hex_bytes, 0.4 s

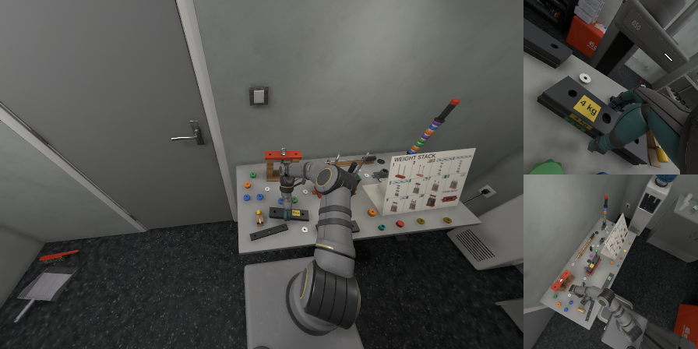R 130 761 425, 11 99 -3, -19 -1 -98, 64, tips 13 1 105, 17 78 106, 4 78 106. Base. Camera 790, 0 75 66, 100 0 0

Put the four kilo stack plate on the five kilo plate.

80280180680080080057A7FE84F8007FE7B88008017EB7F4800800800
